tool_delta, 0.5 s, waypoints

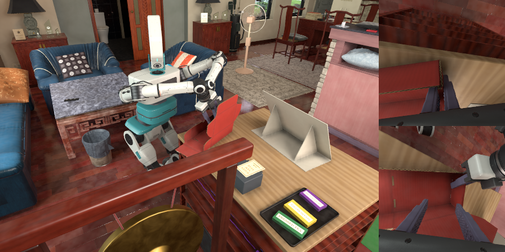R 143 692 1202, 36 88 30, 64 -47 61, 69. L 199 798 1307, 34 89 -30, 66 0 75, 9. Base. Camera 1680, 0 53 85, 100 0 0

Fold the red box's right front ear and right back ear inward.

R536386447482517579558 L523501489500500501492 B500500500
